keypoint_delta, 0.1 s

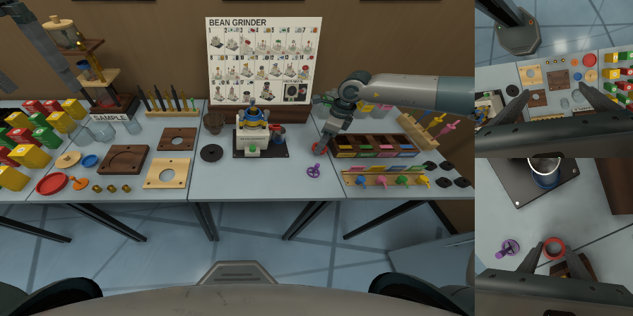R 332 521 461, -1 100 0, 57 0 82, 57. L -412 192 343, 0 100 0, -100 0 -1, 128. Base. Camera 543, 0 79 61, 100 0 0

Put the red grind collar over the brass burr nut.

R500481500502500504497500496 L500500500500500500500500500 B500500500
